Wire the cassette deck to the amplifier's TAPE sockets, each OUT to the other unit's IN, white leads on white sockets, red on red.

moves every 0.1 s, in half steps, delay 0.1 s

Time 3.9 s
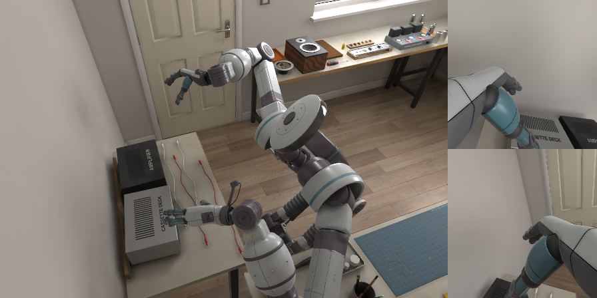C544 R430698555426564480460481590119t521486652i530630654m506630655e540700634 L455727408448561560584523550119t521513652i530370654m506370654e559776318

hold
R500494500 L500494500e493506506
R502480501e487498505 L502478501e484508517
R504462502e479490509 L502460501e478500528
R501448503499500502500e475480507 L501446503e477486529
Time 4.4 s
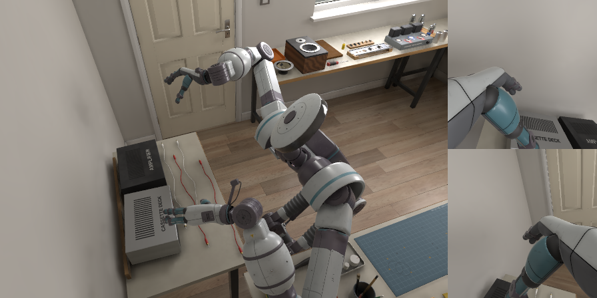C544 R430695555426564480459481589119t521486652i530630654m506630655e539699634 L456724408448561560584523550119t521513652i530370654m506370654e557777319

R500442500e472474504 L499444502e476478527
R500444500e471476503 L500446500e477476525
R499452497e471478503 L498454499e484478524
R496462498501500498500e473480502 L497462501e491482522
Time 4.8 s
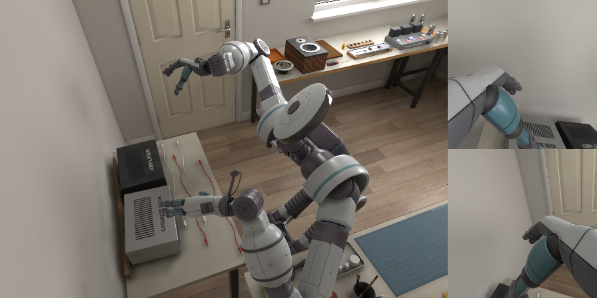C544 R430684555426564480460481590119t521486652i530630654m506630655e534695635 L456713408448561560584523550119t521513652i530370654m506370654e553773325

R496476498e475488503 L498476499e496492520
Re480500500 L498492499e495506517
R498500499
hold
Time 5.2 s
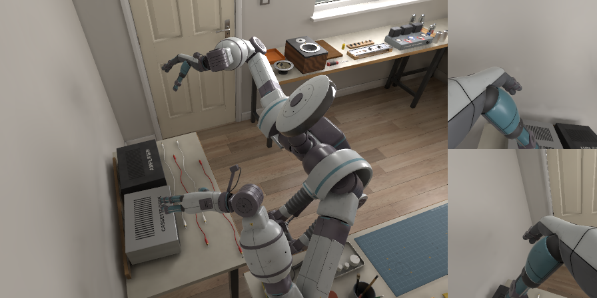C544 R430680555426564480459481589119t521486652i530630654m506630655e529692636 L455709408448561560584523550119t521513652i530370654m506370654e551771329

hold
hold
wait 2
B499499501
B499497502
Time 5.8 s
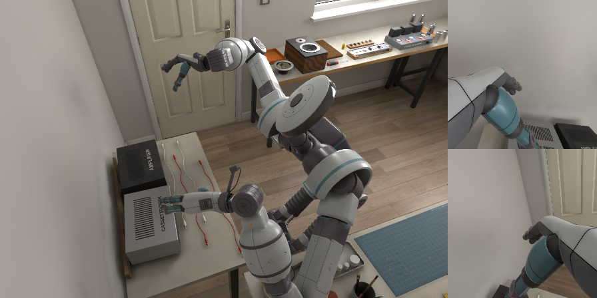C544 R430680555426564480459481589119t521486652i530630654m506630655e529693636 L455709408448561560584523550119t521513652i530370654m506370654e551772329

B498496503
B498495503
B497494504
B497492505
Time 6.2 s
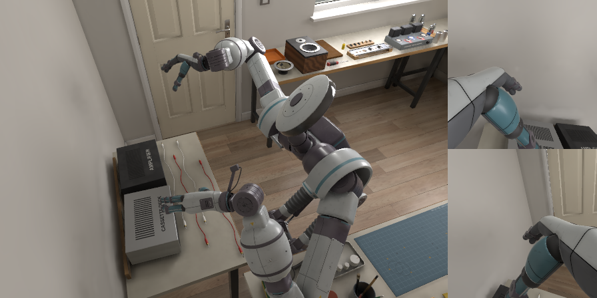C544 R429680555426564479459481589119t521486652i530630654m506630655e528693637 L456709409447561559583523551119t521513652i530370654m506370654e552772330

B497492506
B497491506
B496491506
B495490506
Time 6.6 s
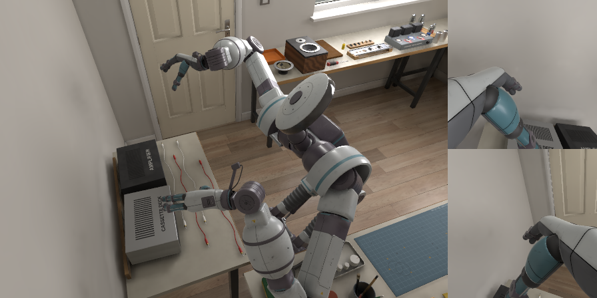C544 R428680556427564478457481589119t521486652i530630654m506630655e525693639 L457709410446561559582523552119t521513652i530370654m506370654e554772333

B495490507
B496489507
B496489507
B496490506
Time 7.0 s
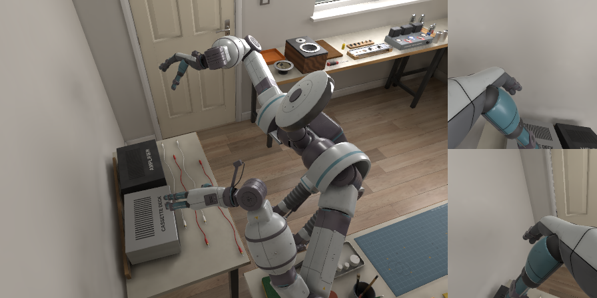C544 R427680557427564477456481588119t521486652i530630654m506630655e522693642 L458709412445561557581523553119t521513652i530370654m506370654e557772337

B496490507
B496491506
B496491506
B496492505
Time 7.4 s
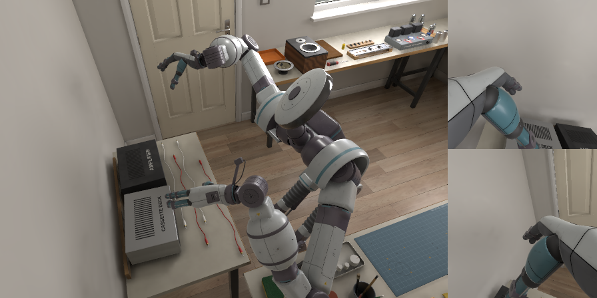C544 R425680558427564476454481587119t521486652i530630654m506630655e519693645 L459709414444561556580523555119t521513652i530370654m506370654e559772340

B497492505
B497493505
B498495504
B498496503
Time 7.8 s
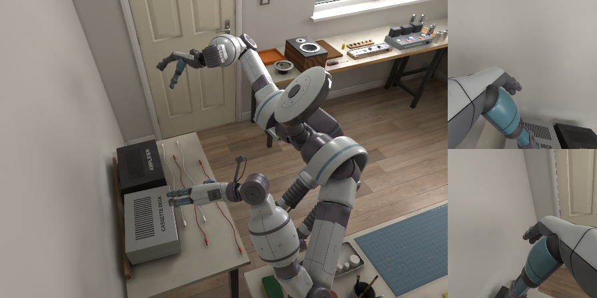C544 R424680560428564475453481586119t521486652i530630654m506630655e517693648 L460709415443561556580523556119t521513652i530370654m506370654e561772343

B499497502
hold
hold
B499498501
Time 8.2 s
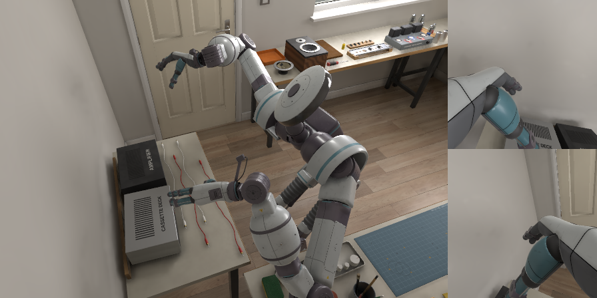C544 R423680560428564474452481586119t521486652i530630654m506630655e516693649 L461709416443561555579523557119t521513652i530370654m506370654e562772344

B498495503
B497492505
B496490506
B494488508
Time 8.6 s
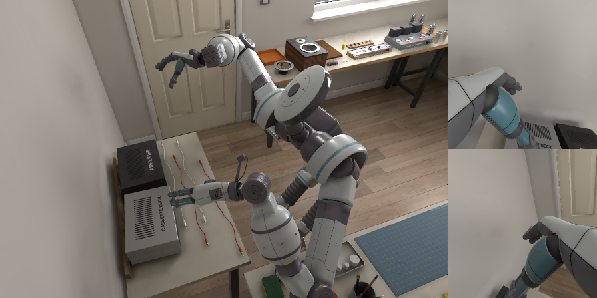C544 R423680560428564474452481586119t521486652i530630654m506630655e514693650 L461709416443561555579523557119t521513652i530370654m506370654e563772346

B493485510
B492482512
B492479514
B491477515
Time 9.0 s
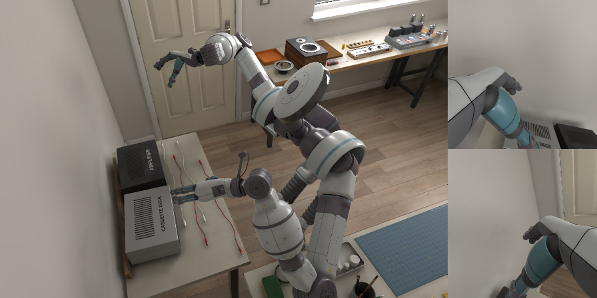C544 R421680562429564472450481584119t521486652i530630654m506630655e510693654 L463709419441561553577523559119t521513652i530370654m506370654e567772351

B490475517
B489473518
B488470520
B487468520
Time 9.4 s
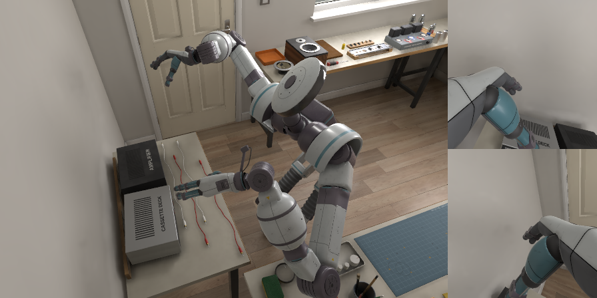C544 R417680564430564468446481582119t521486652i530630654m506630655e502693660 L465709423439561551575523563119t521513652i530370654m506370654e572772361

B486467522
B486465523
B485463524
B485462525
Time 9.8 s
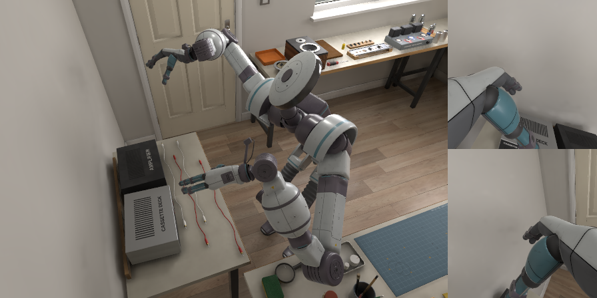C544 R411680568432564464441481578119t521486652i530630654m506630655e490693668 L469709430436561547571523567119t521513652i530370654m506370654e579772374

B484461526
B484459527
B483458527
B483457528
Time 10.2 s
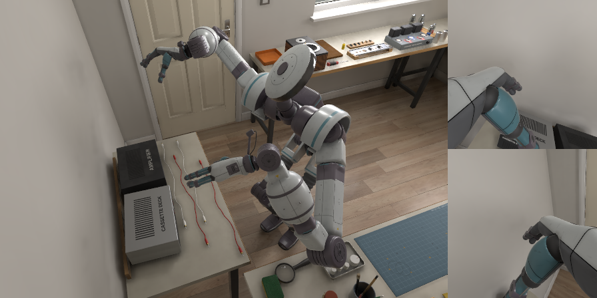C544 R405680571435564460435481574119t521486652i530630654m506630655e476693677 L472709438433561542566523572119t521513652i530370654m506370654e586772390

B483457528
B483457529
B483457529
B483456529
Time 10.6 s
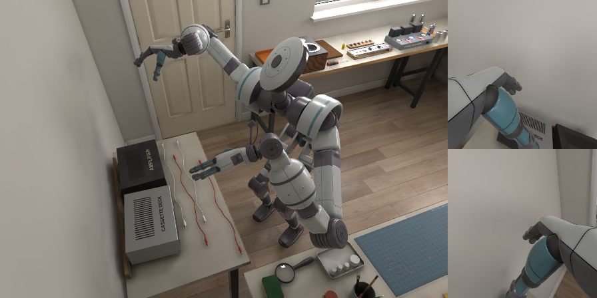C544 R397680574438564455430481569119t521486652i530630654m506630655e460693686 L475709447430561537560523577119t521513652i530370654m506370654e592772408

B483456529
B482456529
B482457528
B483458527
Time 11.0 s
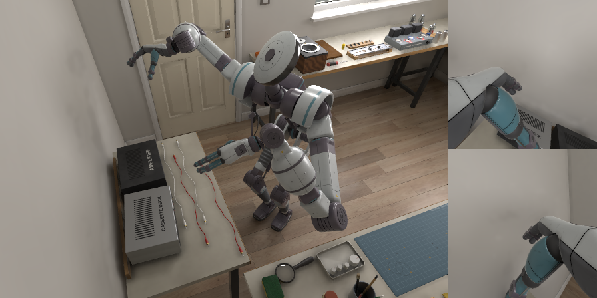C544 R389680576442564450424481563119t521486652i530630654m506630655e443693693 L477709456427561531553523582119t521513652i530370654m506370654e597772426

B484459527
B484459527
B484460526
B485462525
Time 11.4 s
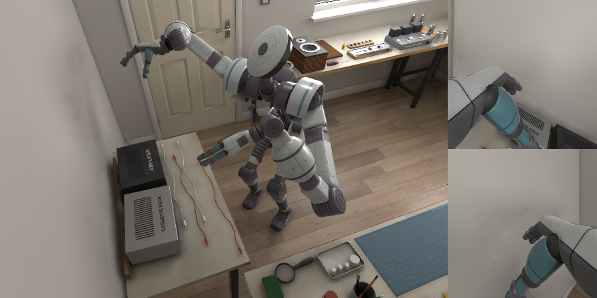C544 R382680578446564445420481557119t521486652i530630654m506630655e426693698 L478709465425561525547523585119t521513652i530370654m506370654e600772445

B485463524
B486465523
B486467522
B487469521
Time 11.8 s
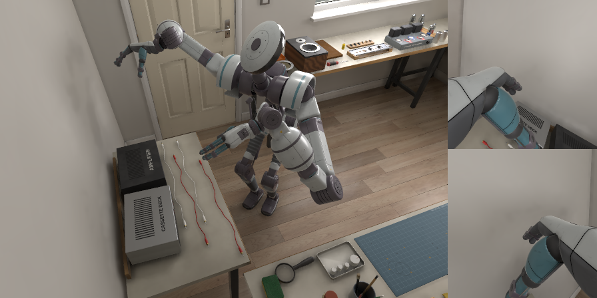C544 R375680579450564442416481551119t521486652i530630654m506630655e411693702 L479709473423561520541523588119t521513652i530370654m506370654e602772461

B488470520
B489472518
B490475517
B491478515
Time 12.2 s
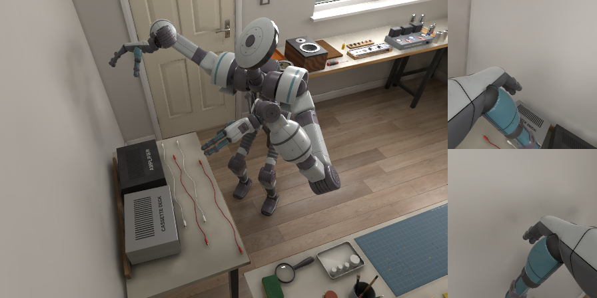C544 R369680580454564439413481546119t521486652i530630654m506630655e398693704 L479709479422561515536523591119t521513652i530370654m506370654e603772475

B492480513
B492482511
B493485510
B495487509
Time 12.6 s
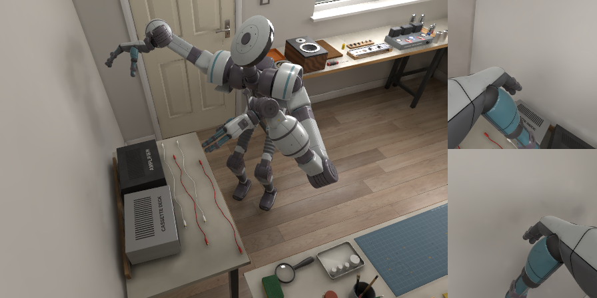C544 R365680580456564437412481543119t521486652i530630654m506630655e389693706 L479709484422561512532523592119t521513652i530370654m506370654e603772484

B496490507
B497493505
B498496503
hold
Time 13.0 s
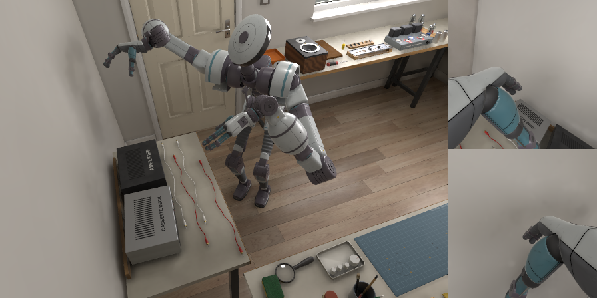C544 R363680580457564436411481541119t521486652i530630654m506630655e385693706 L479709486421561511530523593119t521513652i530370654m506370654e603772489

hold
hold
hold
Li498500500m500510500
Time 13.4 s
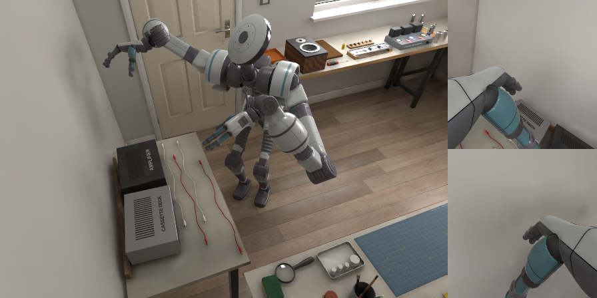C544 R363680580458564436411481541119t521486652i530630654m506630655e384693706 L479709486421561511530523593119t521513652i530370654m506370654e603772489

Li496500500m500537493
Li493500499m501564468
Li494500499m502559450
Lm503533450
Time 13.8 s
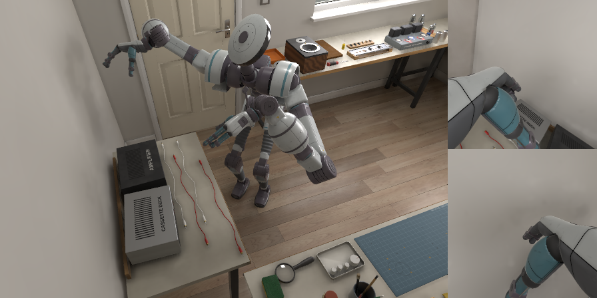C544 R363680580458564436411481541119t521486652i530630654m506630655e384693706 L479709486421561511530523593101t521514652i525371653m505413644e603772489

hold
hold
Lm500500497
hold
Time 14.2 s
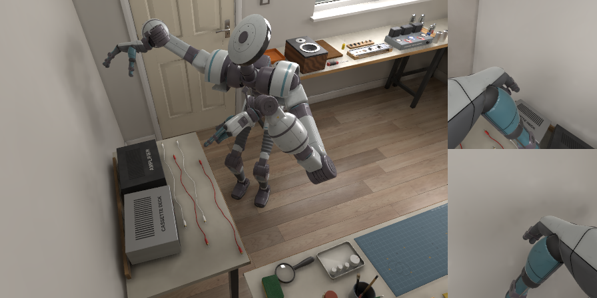C544 R363680580458564436411481541119t521486652i530630654m506630655e384693706 L479709486421561511530523593085t521514652i522371653m508446594e603772489

hold
L497502501i500502501
L482514506498504495500t500497501i499511502
L463530511495508491500t500493502i500514502
L441548517491512485500t500490501i500514501
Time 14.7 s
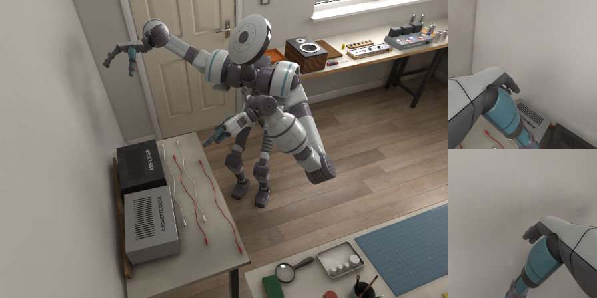C544 R363680580457564436411481541119t521486652i530630654m506630655e384693706 L477711487423563511532523592080t522512652i521379655m508445593e602772489

L428560522490514483500t500489501i500511500
L419568527489516480500t500490500i500510500
L418572531490518478500t500490499i500510494
L419574533490518478500t500491500i501510489
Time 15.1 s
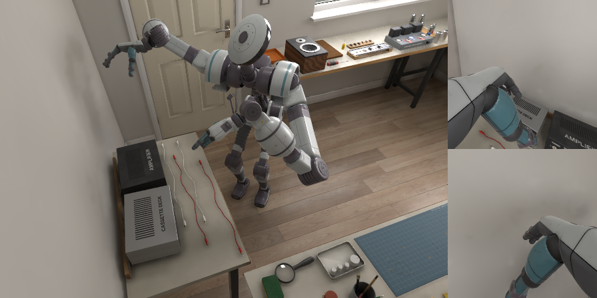C544 R363680580457564436411481541119t521486652i530630654m506630655e384693706 L463724492432572514544525586058t522498654i522394655m508445593e593773488

L421574539489516480500t500491499i502509484
L424576542488516482500t500491495i502509487e444506498
L427578545488516482500t501489487i502509492
L432578548489516480500t502489482i502509497
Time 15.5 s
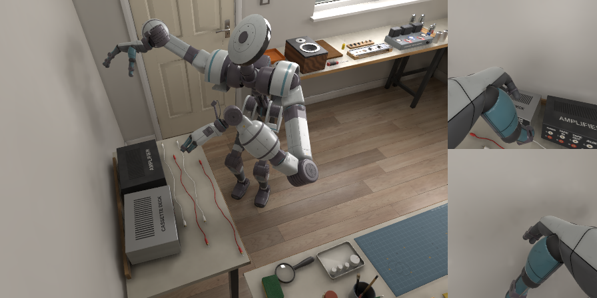C544 R363680580457564436411481541119t521486652i530630654m506630655e384693706 L447739500445582515557524578038t522485650i524408637m508445593e581775487

L435580551491516481500t502491485i501506499
L438580554490516483500t501492492i501505500
L441582558490514483500t500491498i500504500e444510509
L445580559490514483500t500492500e444508509
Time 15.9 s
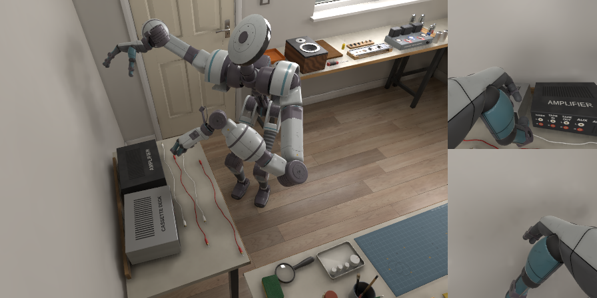C544 R363680580457564436411481541119t521486652i530630654m506630655e384693706 L435756510458590514569522569022t524473633i526417635m508445593e569777488

L448580563490514483500t500497500e443508511
L453582567490516483500t500498500
L456582568490516483500t500498500
L460584570491516481500t500500499i500502499
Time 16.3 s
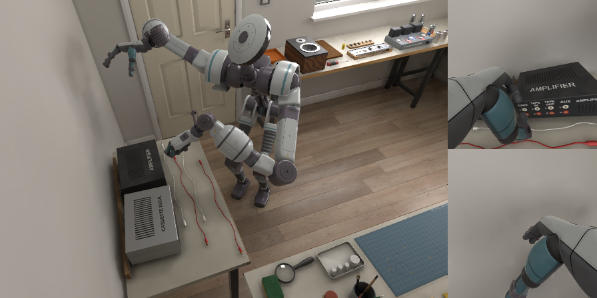C544 R363680580457564436411481541119t521486652i530630654m506630655e384693706 L425773523471595510578517560015t524467634i526418635m508445593e558779491

L464582572491516481500t500497498i501506498m501500497e443510517
L469582574489516480500t500500499i500501500m501500500e445508518
L473582575488516482500t500497499i500502499m500500499e445508523
L476580574490516483500t500500501i499497501m500500501e446512525
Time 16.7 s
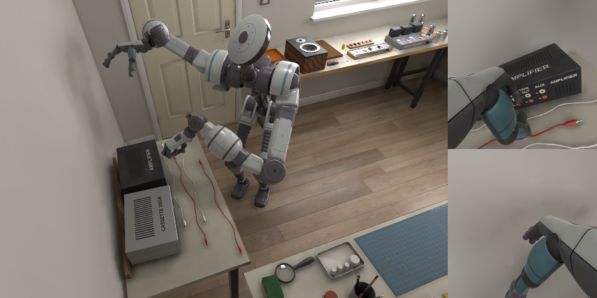C544 R363680580457564436411481541119t521486652i530630654m506630655e384693706 L419790538485599505586510550011t524465632i526421634m509445592e546781495

L480574570492514484500e449510524
L483560556493512486500
L488542540494508489500
L493524521
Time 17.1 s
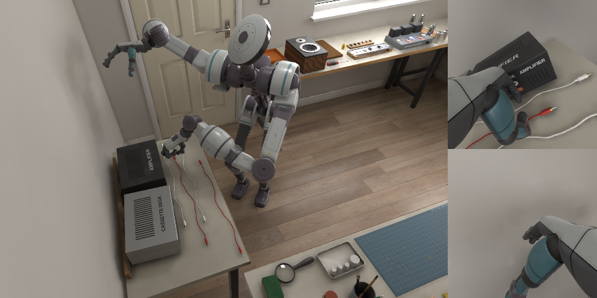C544 R363680580457564436411481541119t521486652i530630654m506630655e384693706 L415804550496600500591504542012t524464633i526419635m509445592e536783500

hold
hold
hold
hold
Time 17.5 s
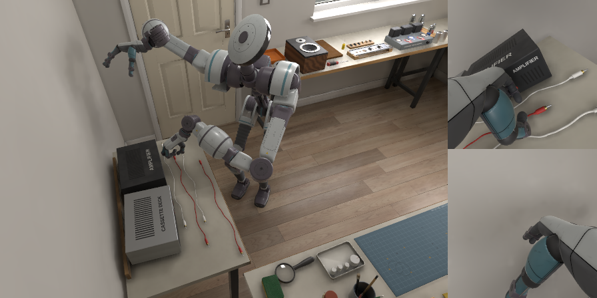C544 R363680580458564436411481541119t521486652i530630654m506630655e384693706 L415806552498600499591503541012t524464633i526419635m509445592e533784501

L495520513
L490538524500498500500
L488548530
L488542523500496500500e492520518
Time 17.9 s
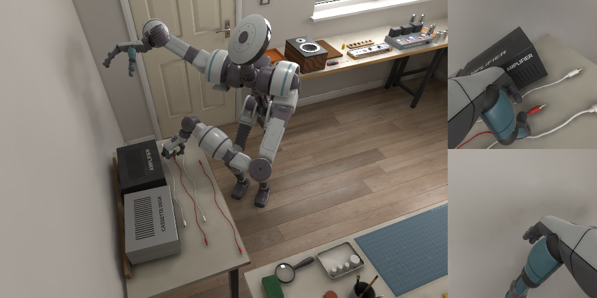C544 R363680580458564436411481541119t521486652i530630654m506630655e384693706 L414811555498600499591502542012t524464633i526419635m509445592e533786503

L494536515e497514512
L498528506e504510506
L499518502
L500506500
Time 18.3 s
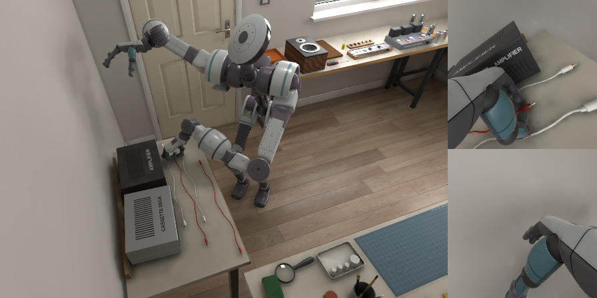C544 R363680580458564436411481541119t521486652i530630654m506630655e384693706 L413818558498600499590502543012t524464633i526419635m509445592e532790506

hold
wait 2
L500502500
L500506500
L500510500
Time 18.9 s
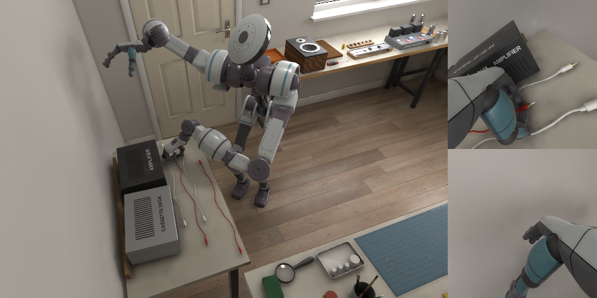C544 R363680580458564436411481541119t521486652i530630654m506630655e384693706 L413818558498600499590502543012t524464633i526419635m509445592e532790506

L500510500
L500500500
hold
Li500499501
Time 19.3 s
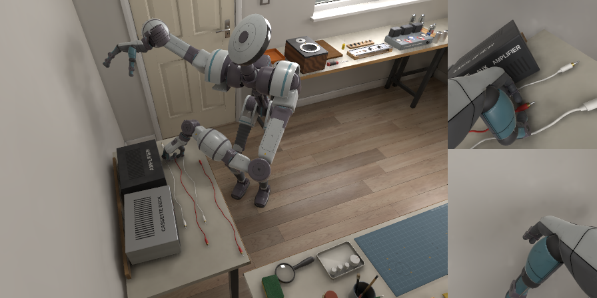C544 R363680580458564436411481541119t521486652i530630654m506630655e384693706 L413818558498600499590502543012t524465633i526419635m509445592e532790506

hold
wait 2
L500502500t500498500i500501500
L500504500t500495500i500505500
hold
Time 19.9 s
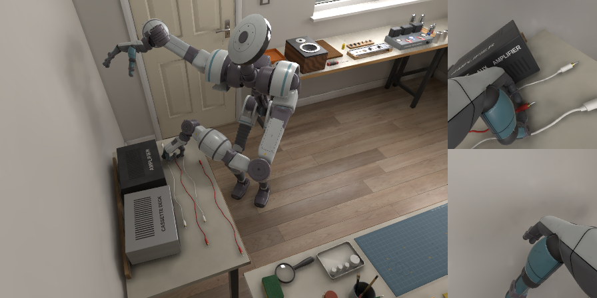C544 R363680580458564436411481541119t521486652i530630654m506630655e384693706 L412818558498600499590502543011t524464633i526419635m509445592e532790506

Li501504500
Li500504500
Lt500499500i500504501
Lt500498500i500504501
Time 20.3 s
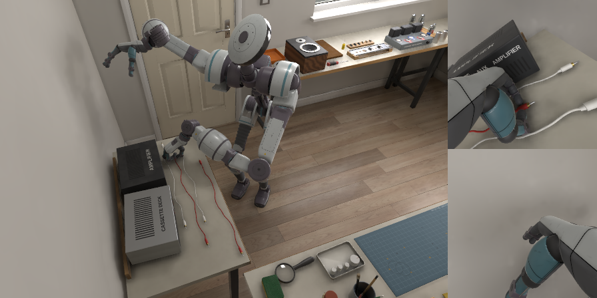C544 R363680580458564436411481541119t521486652i530630654m506630655e384693706 L413818558498600499590502543004t524460633i527426635m509445592e532790506

L500500500t500497500i500504501
L500494500t500496500i501504500
L500486500t500499500i500502500
L500480500t501493496i501507496m500500499
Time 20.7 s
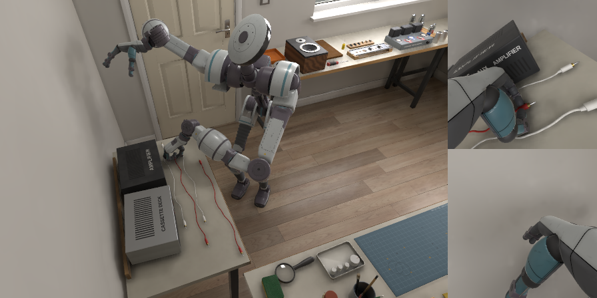C544 R363680580458564436411481541119t521486652i530630654m506630655e384693706 L413818558498600499590502543000t524457634i527430636m509445592e532790506

L501476498502496501500t502485492i503514491m500501496
L501478498505490498500t503479488i504519487
L501478498509484495500m500500496
L502474496512478492500t503480489i503520487m500500496
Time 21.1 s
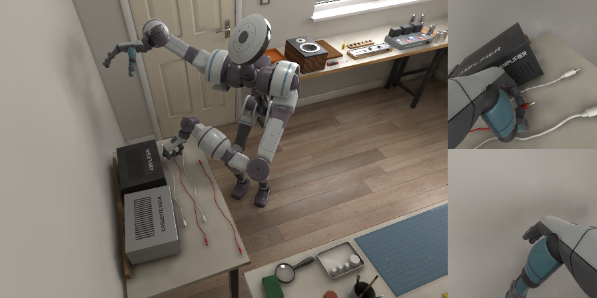C544 R363680580458564436411481541119t521486652i530630654m506630655e384693706 L413813558499600502588501547000t524455632i529431635m509446589e531790506

L502468494516470492500t503480490m500500496e475500513
L503464493518466492500m500500496e472500514
L503464493519466491500m500500496e473482502
L505466493517466490500e474458485
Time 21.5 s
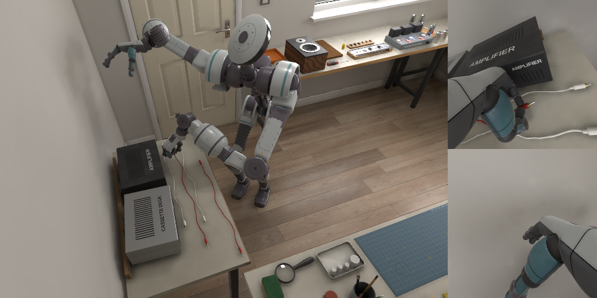C544 R363680580458564436411481541119t521486652i530630654m506630655e384693706 L414807557502599514577490563000t523455632i527431635m509446584e527790509

L507466488517464490500m500500497e478438469
L512476486517464490500e488438462
L518482484519466491500m500499498e499440461
L524490480519466491500e510444461
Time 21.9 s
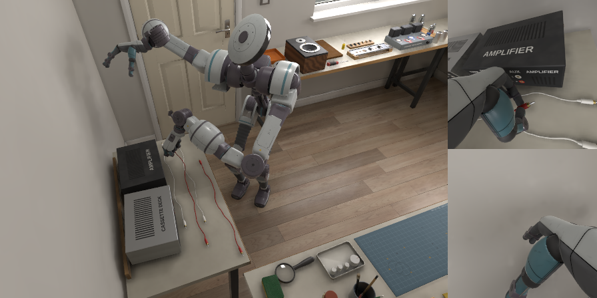C544 R363680580458564436411481541119t521486652i530630654m506630655e384693706 L416801555504596527558476578000t523454632i527431635m509446580e523780504

L528494475519466491500e519446460
L530498474520466489500e523446460
L530500474520466489500e527446461
L530500474519464491500e531444463
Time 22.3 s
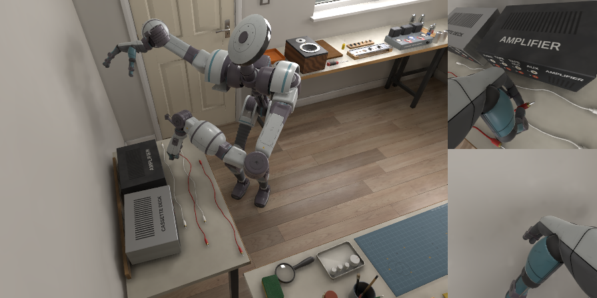C544 R363680580458564436411481541119t521486652i530630654m506630655e384693706 L421800551502591541536461585000t523454632i527431635m509445579e526769496

L532502474519464491500e532444464
L532504476519466491500e534444464
L529508477519466491500e533462473
L526514480519466491500e531468478
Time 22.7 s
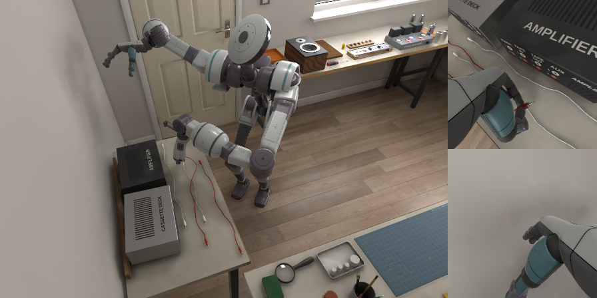C544 R363680580458564436411481541119t521486652i530630654m506630655e384693706 L427801547496585552512449585000t523454632i527431635m509445579e532758489

L522522483520466489500e530486484
L520528484519466491500e526510496
L517534490519466491500e527534503
L515534491519468491500e526540504
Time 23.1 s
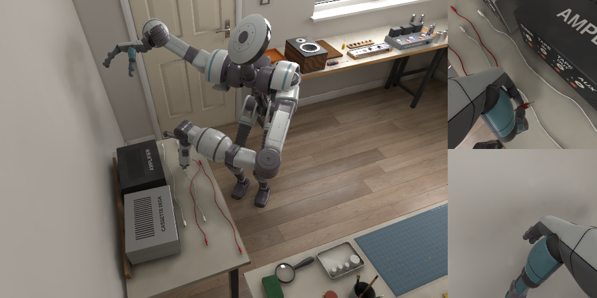C544 R363680580458564436411481541119t521486652i530630654m506630655e384693706 L431805544488578561488438577000t523454632i527431635m509445579e538756486

L513532490516470492500e524536506
L512526492514474493500
L509520495511482494500
L505510498506490496500
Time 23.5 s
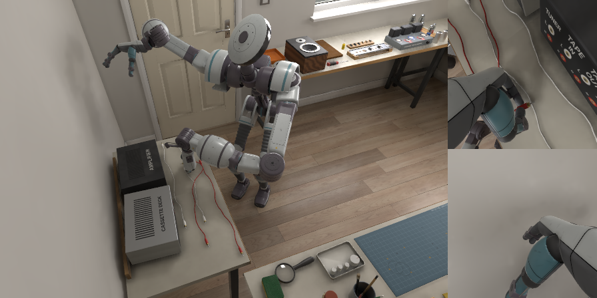C544 R363680580458564436411481541119t521486652i530630654m506630655e384693706 L433810543479572566470431565000t523454632i527431635m509445579e543763487

L501504498
hold
hold
Lt505481490i505521486m500499499
L488498497499500502500
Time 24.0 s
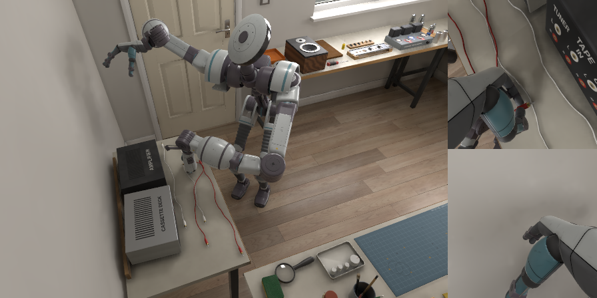C544 R363680580458564436411481541119t521486652i530630654m506630655e384693706 L433811542478571567467430563000t523454632i527431635m509445579e544765487

L467496491
L444494483499498502500
L425494477498496504500
L421494476
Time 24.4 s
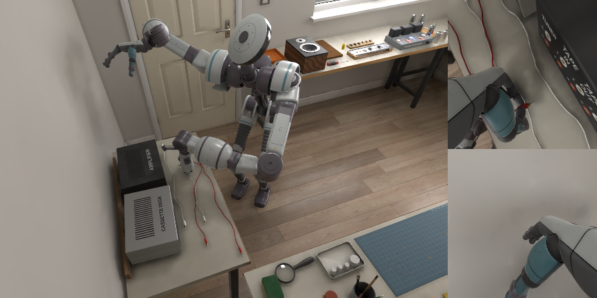C544 R363680580457564436411481541119t521486652i530630654m506630655e384693706 L428811541477571567468430563000t524455632i527431635m509444578e540764488

L432494480498498504500e449484513
L450496486e461484510
L465498490
L477500493
